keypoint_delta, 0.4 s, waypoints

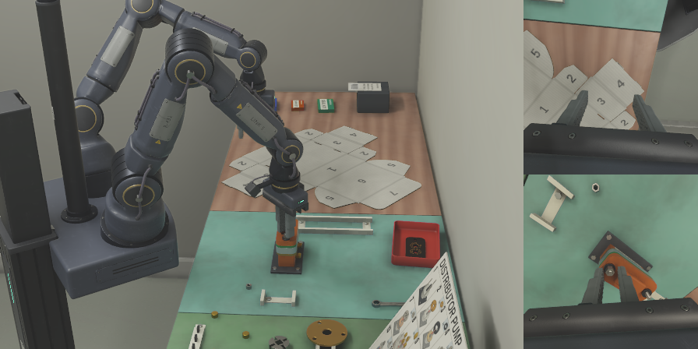R 29 943 1590, 0 100 9, -61 -7 79, 20. L -44 868 1982, 0 100 0, -100 0 10, 65. Base. Camera 1911, -1 45 89, 100 3 0

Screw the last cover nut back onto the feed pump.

R493484495509499501492500498 L500500500 B500500500
